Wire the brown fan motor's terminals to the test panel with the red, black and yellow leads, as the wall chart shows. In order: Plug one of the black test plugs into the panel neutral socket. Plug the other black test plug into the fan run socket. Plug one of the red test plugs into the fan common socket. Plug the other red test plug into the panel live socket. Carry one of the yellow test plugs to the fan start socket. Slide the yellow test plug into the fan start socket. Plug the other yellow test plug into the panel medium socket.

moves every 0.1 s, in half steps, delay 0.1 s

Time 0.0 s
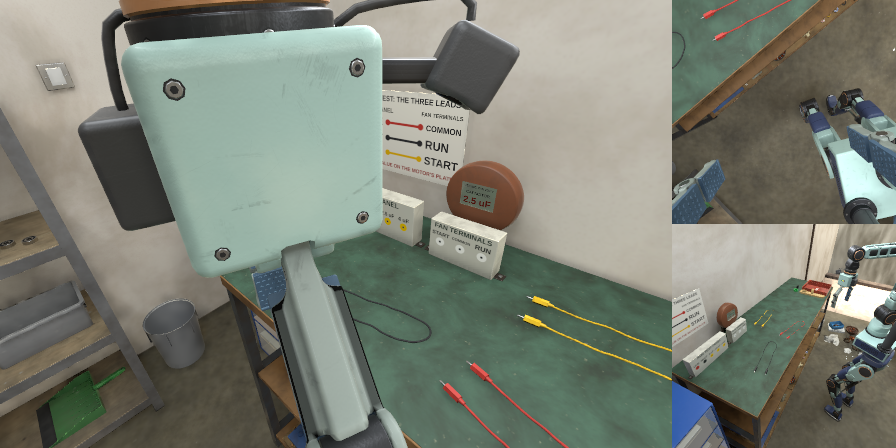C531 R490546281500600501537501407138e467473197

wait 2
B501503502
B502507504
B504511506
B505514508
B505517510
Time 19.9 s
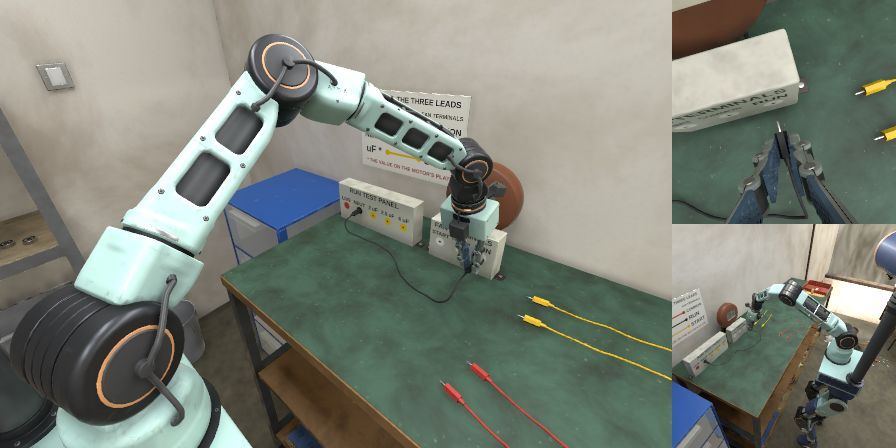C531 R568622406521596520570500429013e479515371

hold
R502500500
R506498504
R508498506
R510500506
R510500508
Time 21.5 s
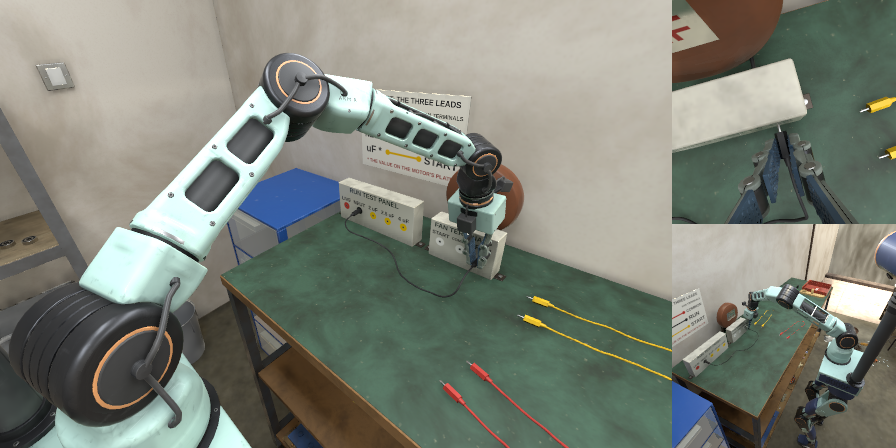C531 R574621411520596520570500429013e482521372

R512502512
R514502514
R516502516
R516502516
hold
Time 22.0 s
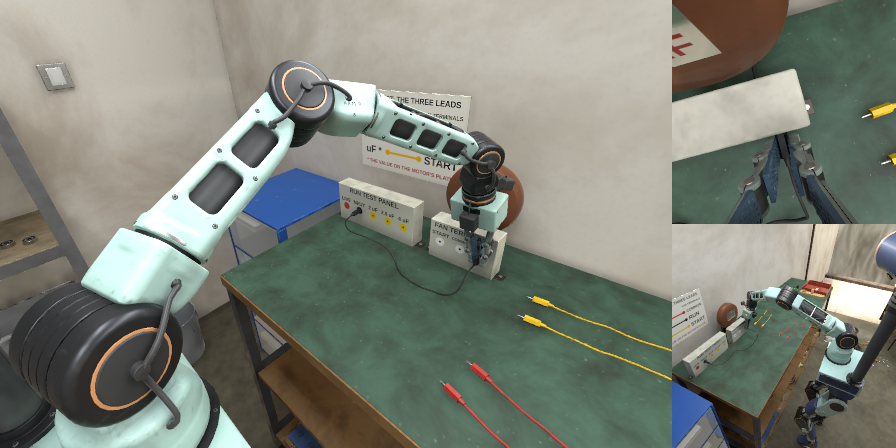C531 R575621412520596519570500429013e484523373

R508502508
R504502506
R502502502
R498500498
R496500498
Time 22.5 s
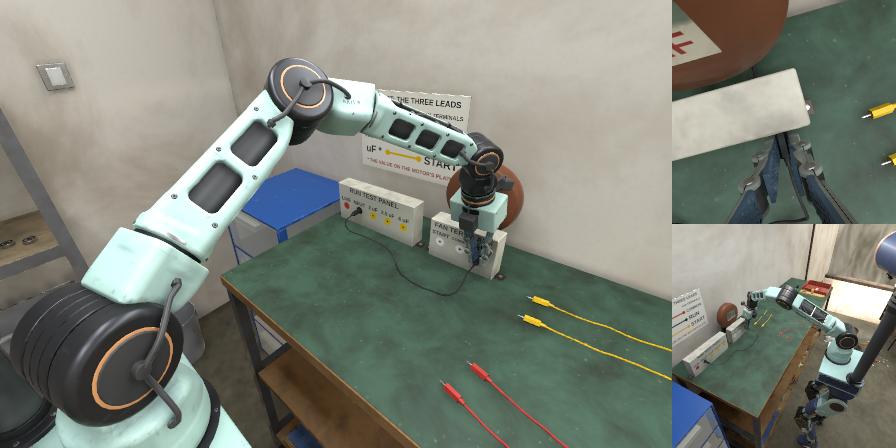C531 R575621412521596520570500429013e483523373

hold
hold
R500500500500500500500
hold
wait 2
R498500500500500500512
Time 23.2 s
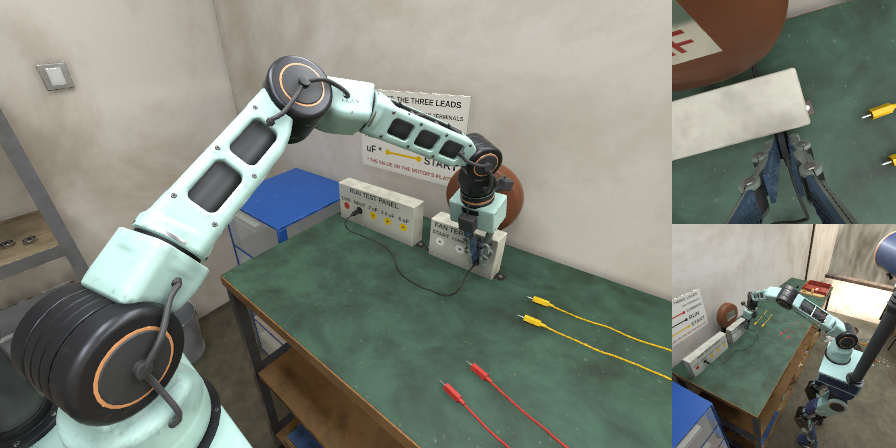C531 R575622412521595521570500429013e483522373

hold
hold
hold
R500498498500500500509
R496494492
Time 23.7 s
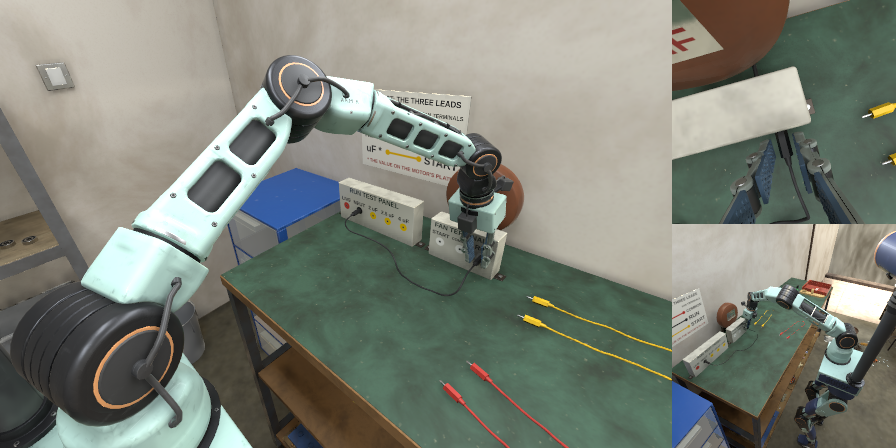C531 R574622412521595521570500429027e483522373

R488486486
R472470472498498502500
R460456456498494502500
R455454436500482500500
R455462418500468500500
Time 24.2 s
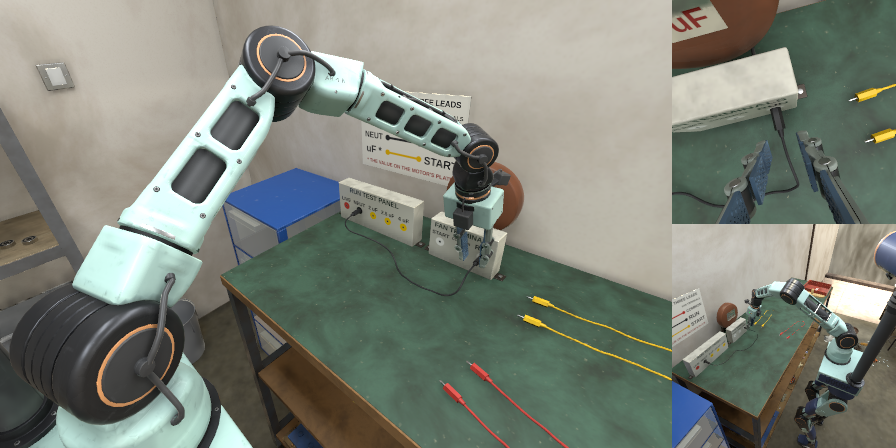C531 R568614404520596521573500431035e478513369

R463482398500448502500e511438430
R473500384500428504500
R477512374500414504500
R479516370500408504500
R479516372500408502500e557500436
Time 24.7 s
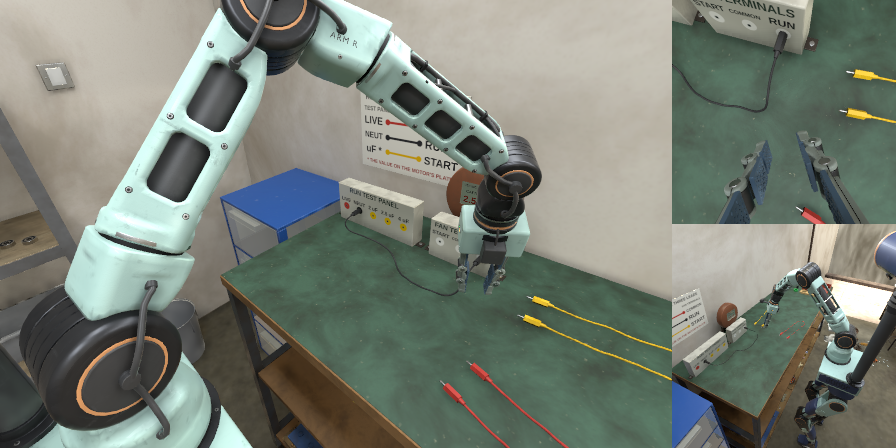C531 R560612374505595529599500485035e482497349

R479516378500412502500
R481520400498426502500
R487524424498444502500
R492532454498464502500
R496536476500482500500
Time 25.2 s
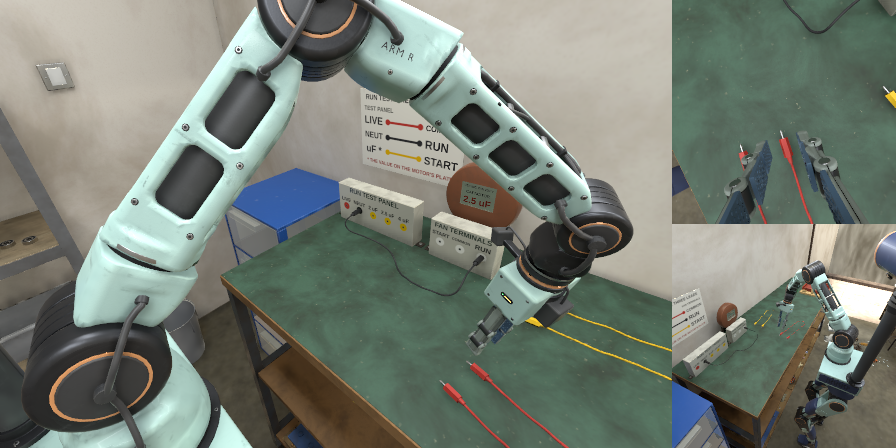C531 R555618347485596525586500550035e495498335

R498530492500494500500
R500518498
R500508500
hold
R500500500
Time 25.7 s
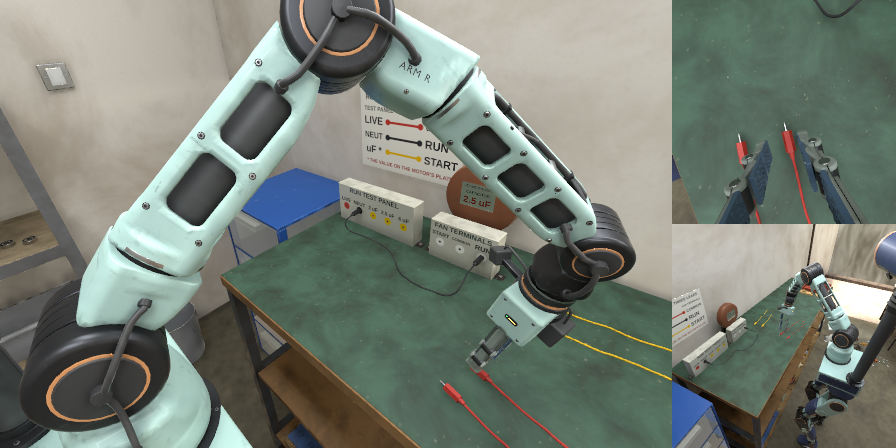C531 R555623345484595525584500554035e499502335

hold
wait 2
R502504500
R502510500
R504522500
R504532500500502500495
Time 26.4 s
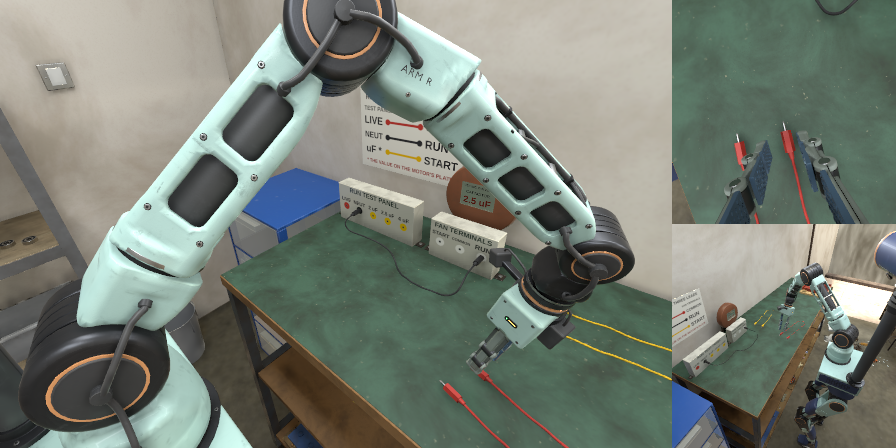C531 R555625346484596525584500554035e499502335

R504538500
R502536498500500500493e514522508
R502524498
R500514500500500500473
hold
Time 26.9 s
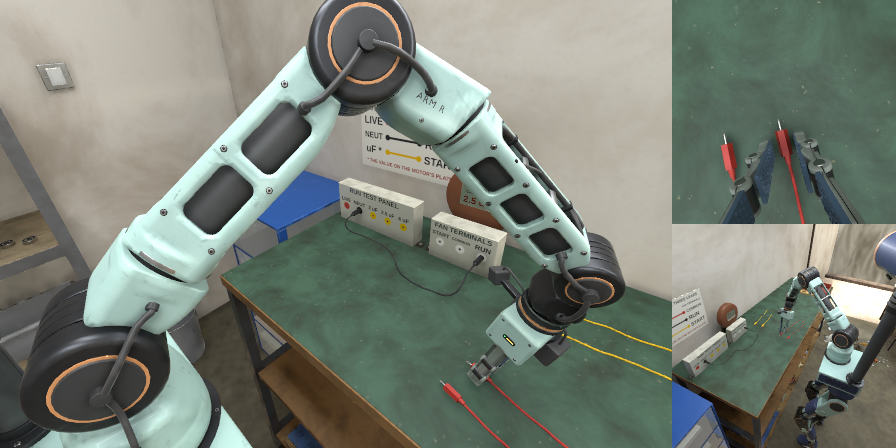C531 R556633345483595525584501554027e503507336

R502502498
hold
hold
hold
R500490500
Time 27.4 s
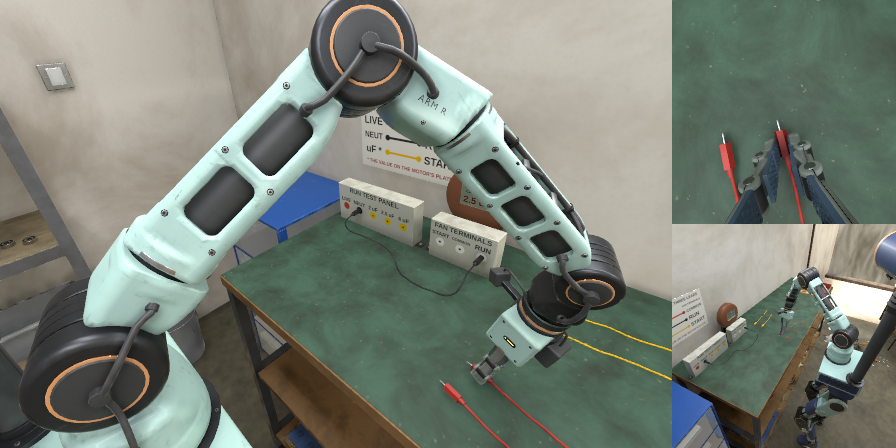C531 R556633345484595525584501554013e504508336

R500476500
R500454502500502500500
R500436506500504500500
R496434524500514500500
R496446544500528500500
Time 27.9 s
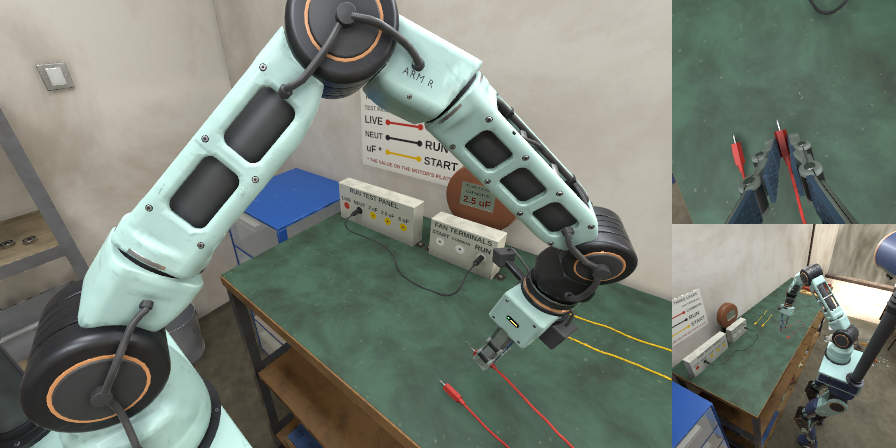C531 R556622346485596525586500551013e499503335

R493470574500546500500
R491488598500562500500e452484546
R489498618500574500500e444488560
R489500630500582498500e435492565
R489500630500584498500
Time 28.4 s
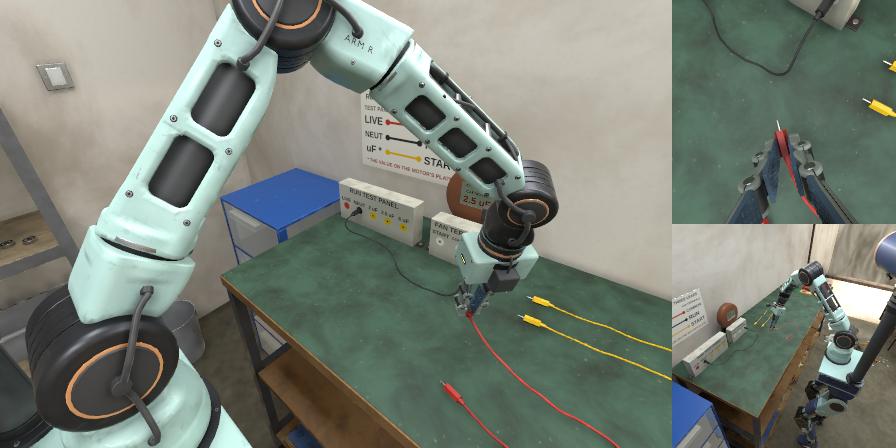C531 R554617371500595530600500500013e487497344

R489500630500584498500
R497502626500576498500
R505506616500564498500
R519512600502548498500e467560576
R531516582502532498500
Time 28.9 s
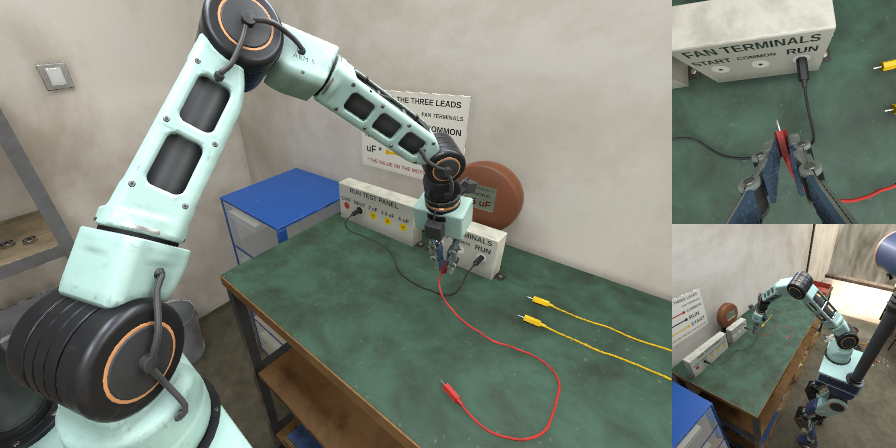C531 R553618405519596522577500437013e470503365

R536518560502516500500
R534516540
R524512522
R514506510
R506502504
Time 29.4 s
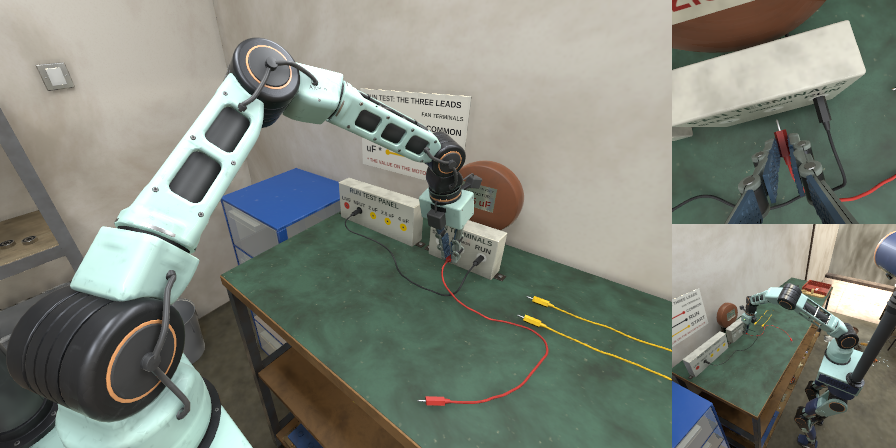C531 R560622417521596521570500429013e472516375

hold
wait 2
R502500500
R504498504
R506498506
R506500506
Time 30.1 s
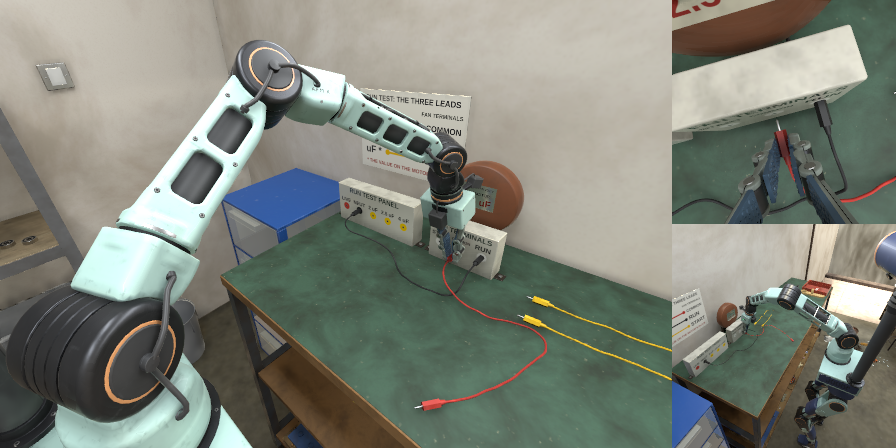C531 R561621418521595521570500429013e473517375

R508500508
R508500508
R508500508
R508500508
R512502510
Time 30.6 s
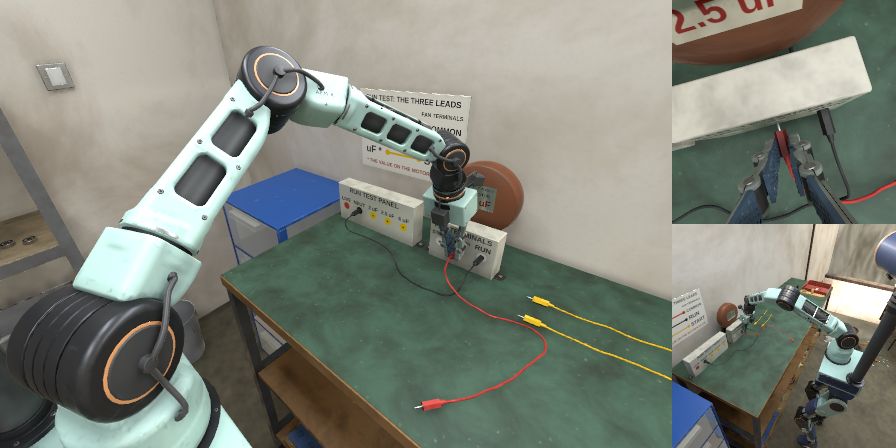C531 R563621420521596521570500429013e474519376

R512502510
R512502510
R514500512
R516500514
R518502516502502496500
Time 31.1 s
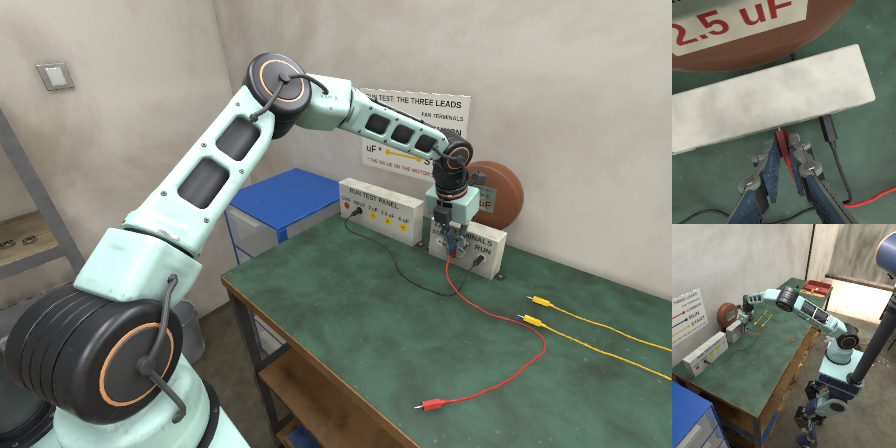C531 R564621421520596520570500429013e476521376

R514502512
hold
R510500508
R508500506
R504500502
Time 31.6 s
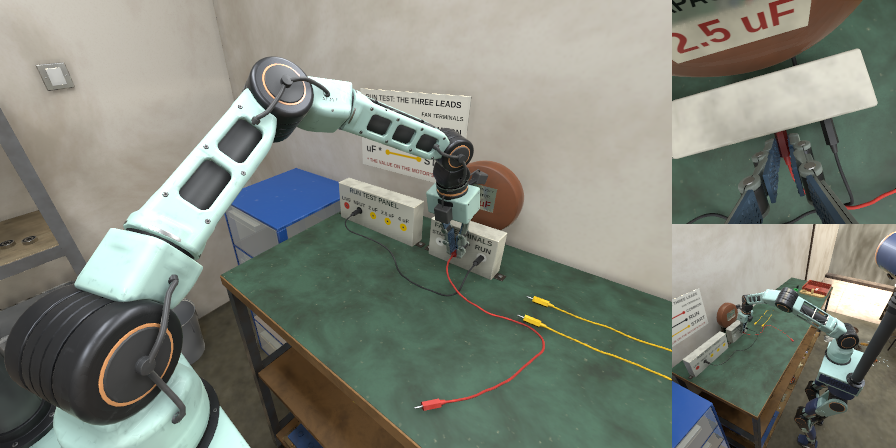C531 R565621422520596520570500428013e476522376

R500500498
R500500498
R500500498
hold
hold
R500500498500500500512
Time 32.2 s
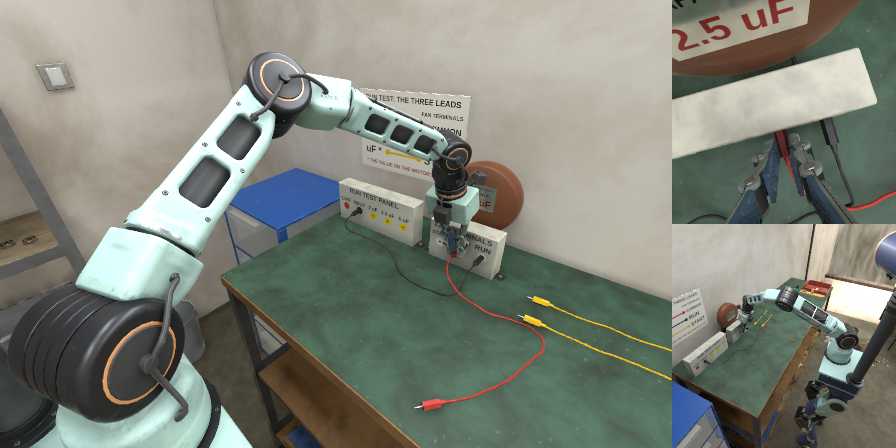C531 R565621422522595521570500428013e475521376

hold
hold
hold
R498498500500500500509
R496490496
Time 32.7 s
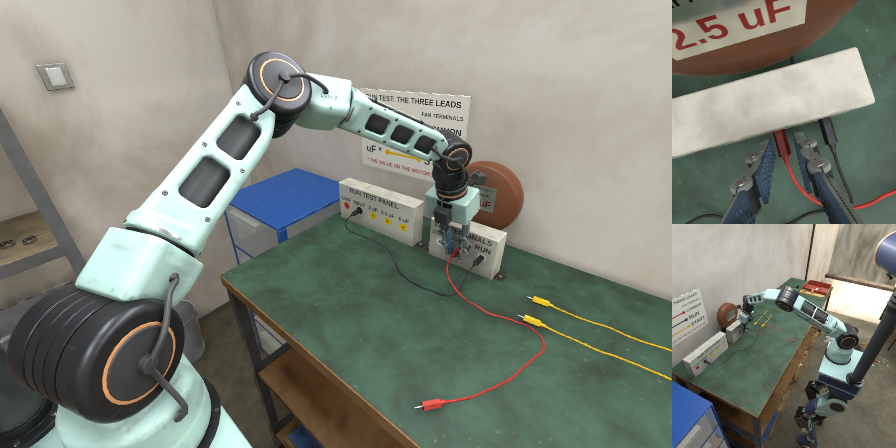C531 R565621421522595521570500428026e475520376

R492480490
R482464484500498500500e478470492
R476454474500494500500e472458484
R474462462502482500500e484448470
R476480448502464500500
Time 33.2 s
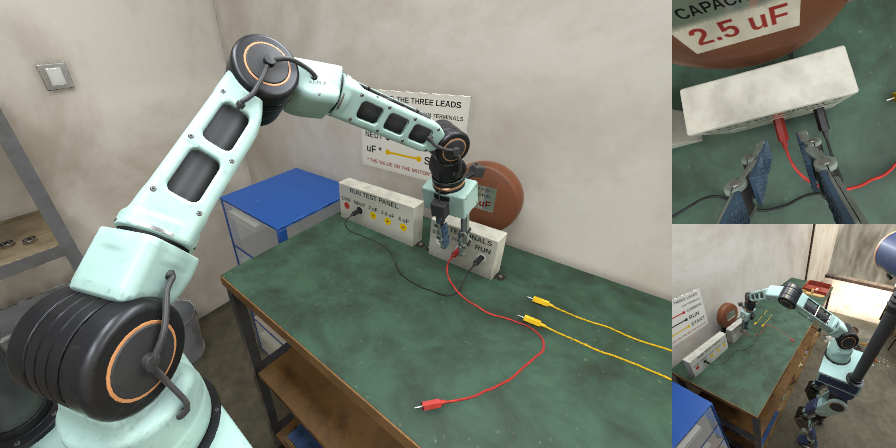C531 R561614418521595522571500430035e471514374

R473496426502442498500
R469502406504424498500
R465504394506412500500
R463504390506406502500e557472416
R461506388508402504500e555490430
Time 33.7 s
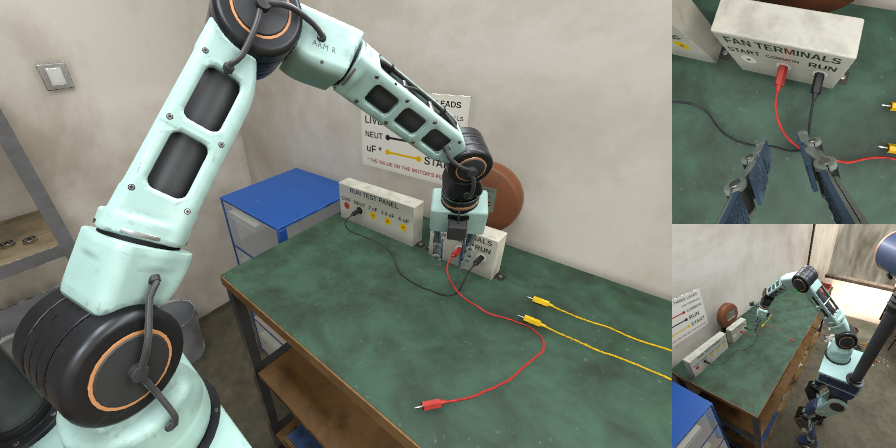C531 R553612396508594534598499480035e478498354

R461506386508400504500e556502440
R463506384506400506500e556512450
R461506384506398506500e552518462
R461506386504398508500
R461506388504398508500
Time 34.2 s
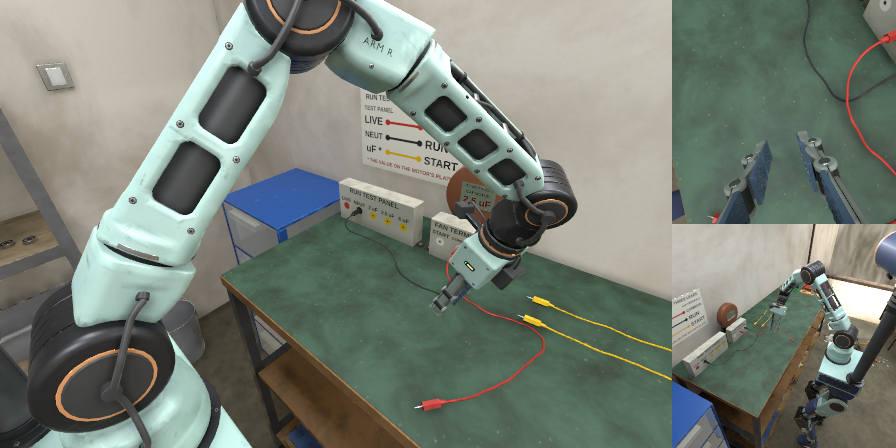C531 R543614365474591532575499566035e492497338

R461506394502402510500e528514472
R463508402500410510500e526504450
R469514420498426508500e529498426
R478520440498444506500e529502418
R490528464500466502500e526510442
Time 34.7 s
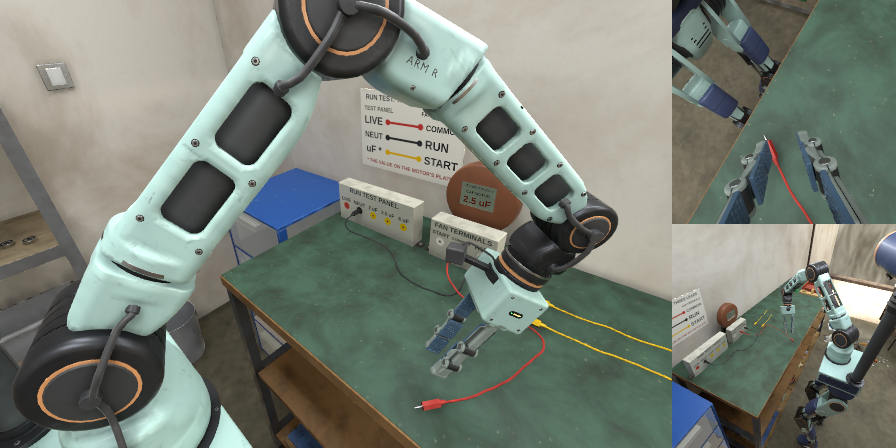C531 R533616339453588501501499600035e500499325

R496532484500486500500e522516468
R498526496498496500500e516514482
R498516500e512510488
R500508500500500500500e506504494
hold
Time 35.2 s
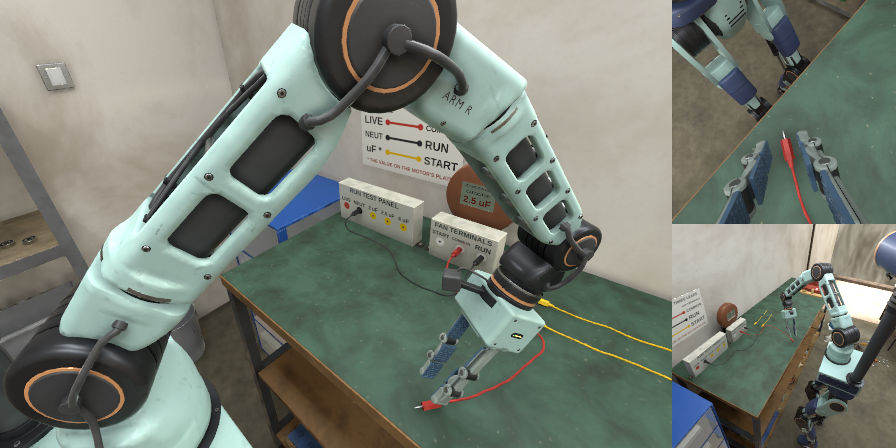C531 R532623334453588493485500599035e505502316

hold
hold
R500504500
R502510500e508508490
R504522500e516518482
R504532500500500500495e522524478
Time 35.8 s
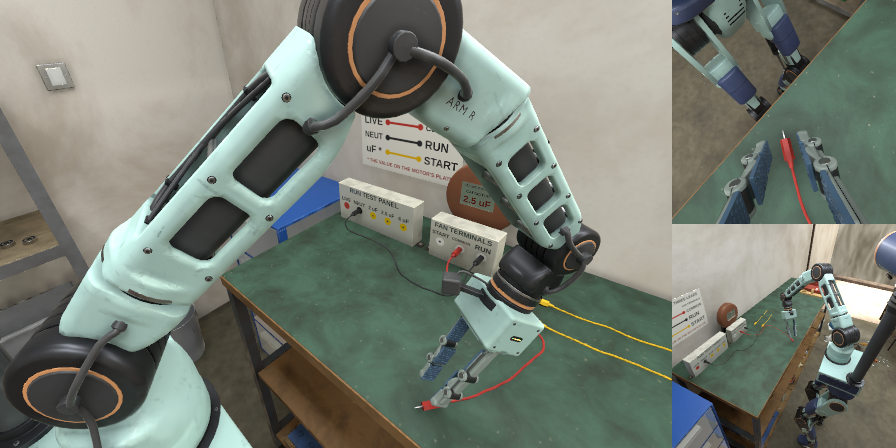C531 R532624334453588493485500599035e506503315

R504538500e524526478
R502536500500498500495e522526478
R500526500e516520480
R500514500502500500473e510510484
R502506500e506506486
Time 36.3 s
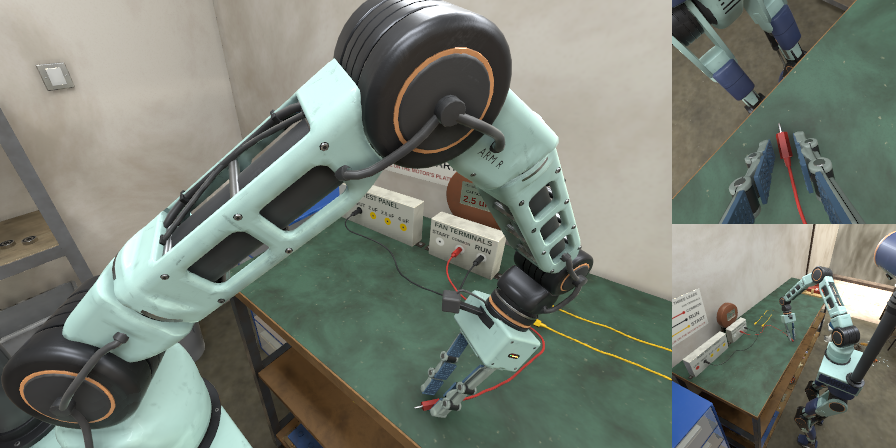C531 R532633334452588492484500599027e512509309

R502502500e504504488
Re502502492
hold
hold
R500492500
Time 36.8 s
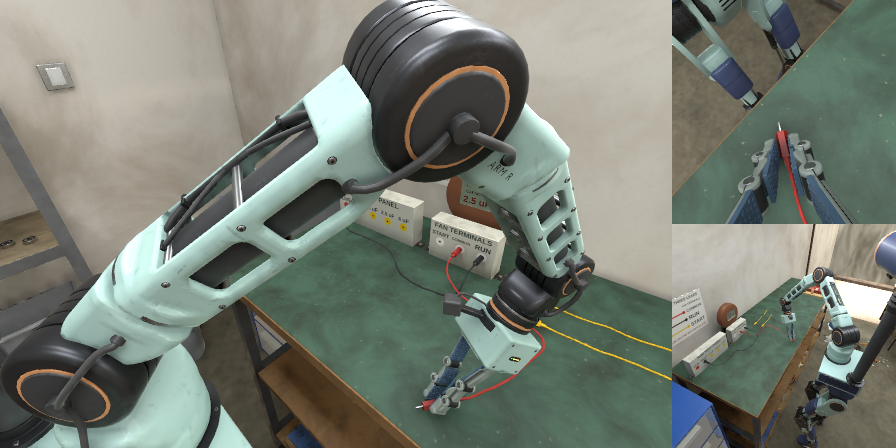C531 R533633334452588493484500599014e513510307

R500480500
R500456502
R498438506500502500500
R494434518500510500500
R490444534500518500500
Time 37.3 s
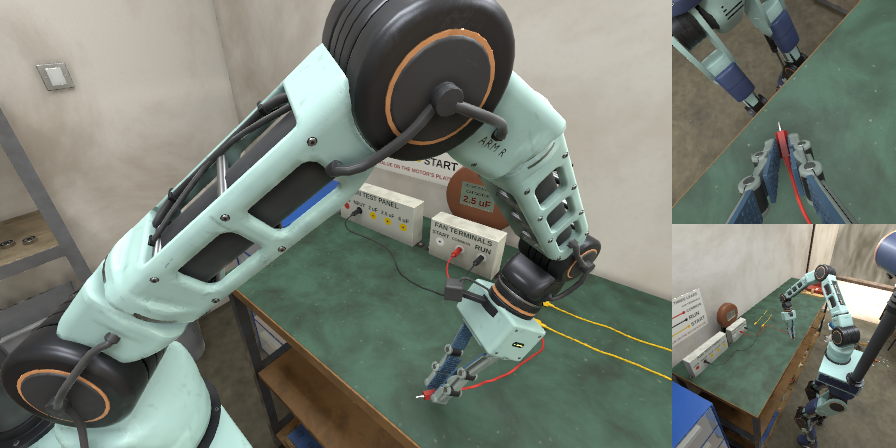C531 R533625334453588493485500599013e509505306

R482466560498530502500
R471484582500544502500
R463496602500552502500
R461498610500558500500
R459500616500560500500
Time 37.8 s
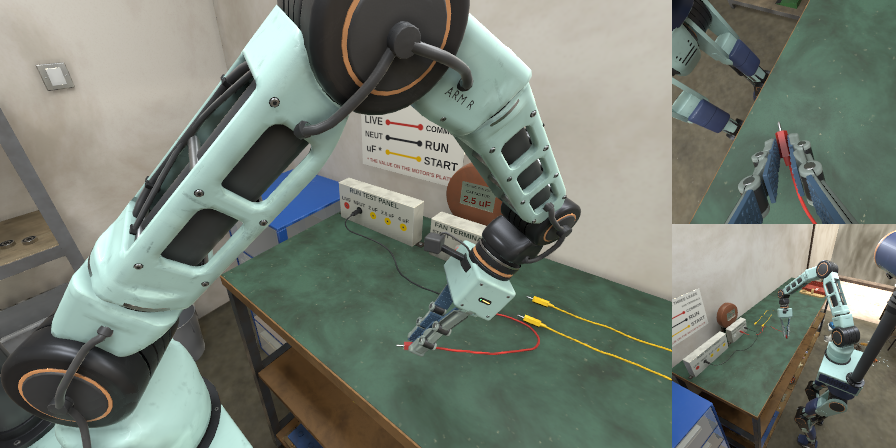C531 R526616352453588508517500599013e503499309

R459500616502560500500
R457500618502562500500
R457500616502562498500
R457500620502562498500
R457500618500560498500
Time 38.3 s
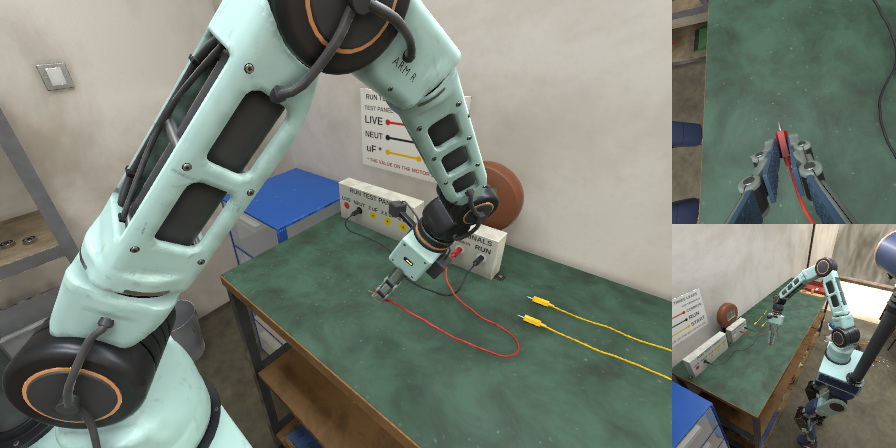C531 R515617383464588532567500574013e496494317

R457500618500560500500
R455500620502562500500
R455500618502562498500
R457500618500560498500
R461500606500554498500
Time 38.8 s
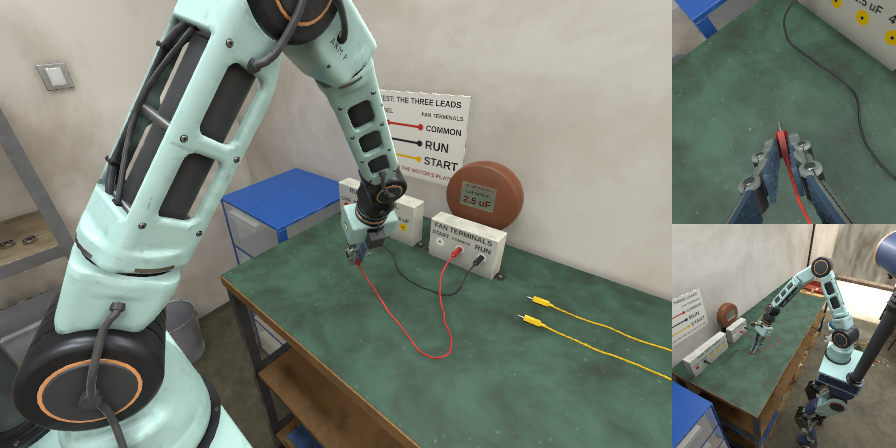C531 R503617416487588547597500526013e486490331

R467500594500546498500e429502577
R469498588502544498500e421508577
R469500584502542498500e409512579
R469500582500540496500e397518579
R471500582500540496500e389528577
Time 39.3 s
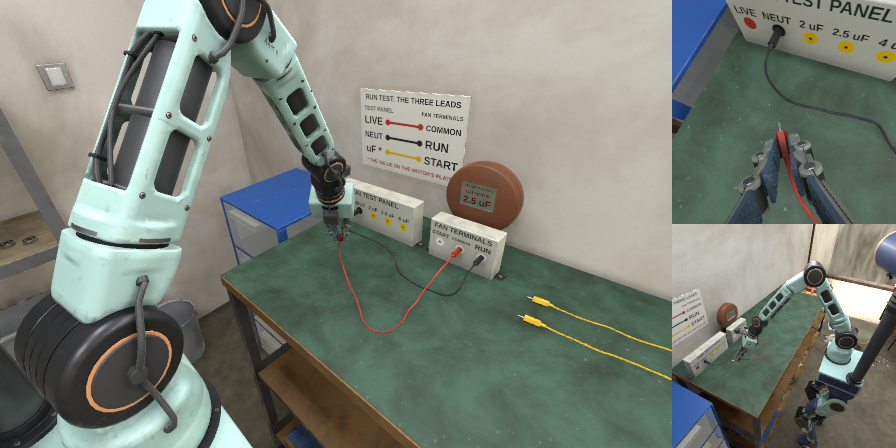C531 R493617441508587548598501482013e465491353

R471498588500542498500e379542579
R469498594500544498500e377556575
R473500600502546496500e383576575
R481504602502546496500
R493510598502538498500
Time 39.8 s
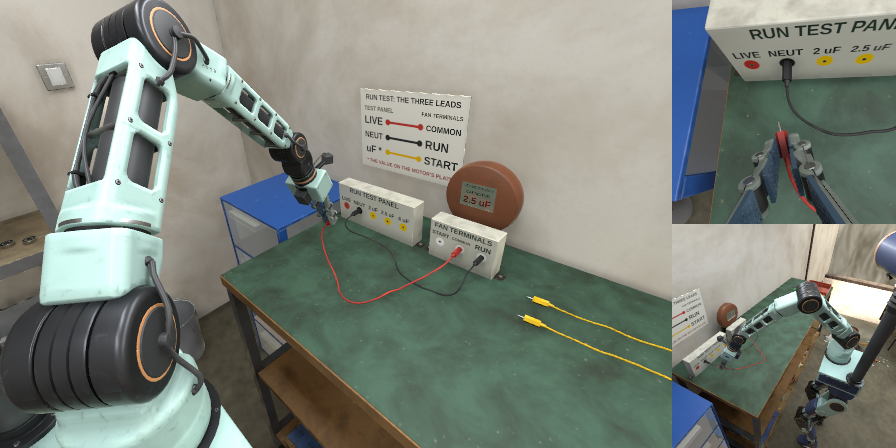C531 R485617465526588540584500445013e436504373

R513516582502524498500
R527518564502512498500
R534518544
R528514528504502500500
R520508516
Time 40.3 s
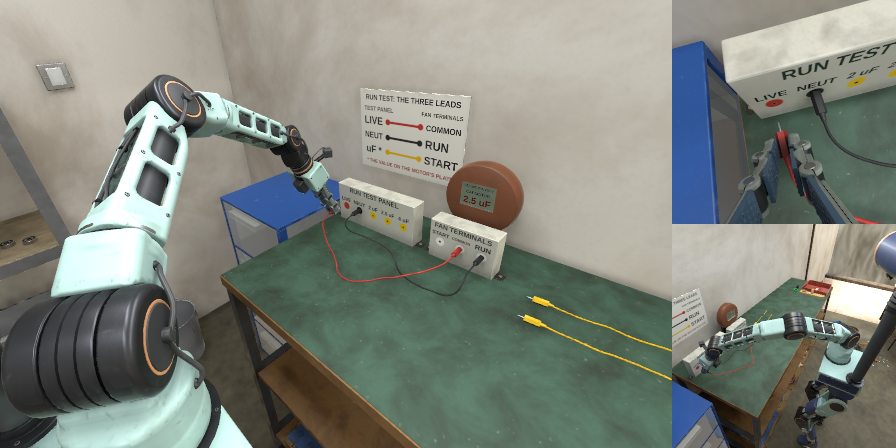C531 R488620485535587533570499429013e431526387

R508502508
R504500502
hold
hold
hold
R502500502
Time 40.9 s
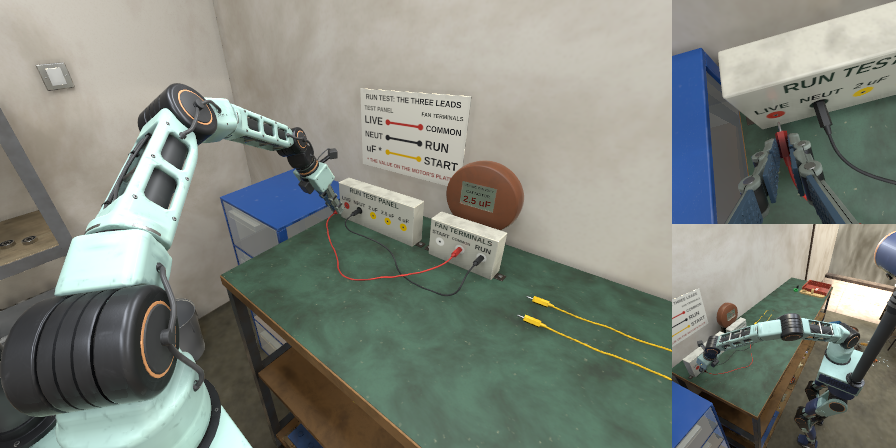C531 R490622488535587535570500429013e434529388

R504498506
R506498508
R508498508
R508500508
R508500508
